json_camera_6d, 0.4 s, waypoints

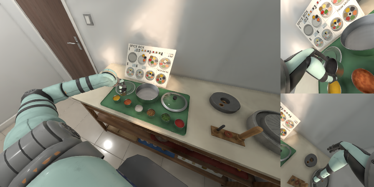R 370 -173 178, 6 68 73, 52 -64 56, 81, tips 13 -10 103, 18 89 104, 3 90 105. L -125 -28 667, 5 68 73, -16 73 -67, 33, tips 12 -7 104, 12 -69 105, 5 -36 55. Base. Head 32 42. Camera 569, -6 -68 -73
{"right": {"position": [0.370, -0.173, 0.178], "rotation": [-0.849, -0.350, 0.396, 0.525, -0.642, 0.559], "gripper": 0.081, "thumb": [0.013, -0.010, 0.103], "index": [0.018, 0.089, 0.104], "middle": [0.003, 0.090, 0.105]}, "left": {"position": [-0.125, -0.028, 0.667], "rotation": [0.986, 0.078, -0.147, -0.157, 0.727, -0.668], "gripper": 0.033, "thumb": [0.012, -0.007, 0.104], "index": [0.012, -0.069, 0.105], "middle": [0.005, -0.036, 0.055]}, "base": [0.000, 0.000, 0.000], "head": [0.556, 0.731]}

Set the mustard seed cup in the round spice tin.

{"right": {"position": [0.370, -0.173, 0.178], "rotation": [-0.849, -0.351, 0.394, 0.525, -0.642, 0.559], "gripper": 0.081, "thumb": [0.013, -0.010, 0.103], "index": [0.018, 0.089, 0.104], "middle": [0.003, 0.090, 0.105]}, "left": {"position": [-0.020, -0.044, 0.674], "rotation": [0.991, 0.051, -0.122, -0.120, 0.732, -0.670], "gripper": 0.018, "thumb": [0.013, -0.019, 0.103], "index": [0.013, -0.056, 0.104], "middle": [0.005, -0.037, 0.054]}, "base": [0.000, 0.000, -0.001], "head": [0.555, 0.731]}
